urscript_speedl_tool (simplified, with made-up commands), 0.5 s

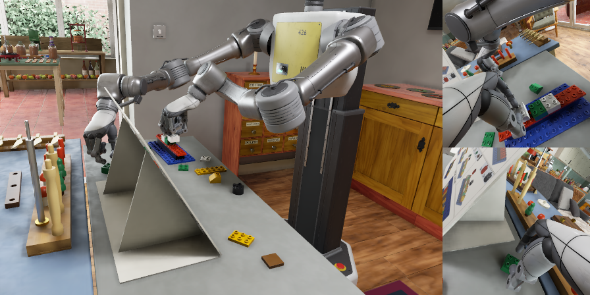R -317 376 905, 15 99 -5, -31 0 -95, 15, tips 16 28 122, 17 73 124, 7 47 80, -11 44 71. L -145 337 1065, -7 99 13, 88 0 47, 5, tips 17 -36 123, 18 -66 124, 7 -48 68, -11 -46 60. Base. Camera 414, 2 33 94, 100 -5 0

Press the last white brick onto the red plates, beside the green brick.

right: speedl(in_tool([0.000, 0.000, 0.000, 0.00, 0.00, 0.00]), a=5)
right: rq_move(218)
right: set_thumb([0.000, 0.000, 0.000])
right: set_index([0.000, 0.000, 0.000])
right: set_middle([0.000, 0.000, 0.000])
right: set_ring([0.000, 0.000, 0.000])
left: speedl(in_tool([0.006, 0.003, 0.015, 0.01, 0.00, -0.07]), a=5)
left: rq_move(255)
left: set_thumb([0.000, 0.000, 0.000])
left: set_index([0.000, 0.000, 0.000])
left: set_middle([0.000, 0.000, 0.000])
left: set_ring([0.000, 0.000, 0.000])
set_base([0.000, 0.000, 0.000])
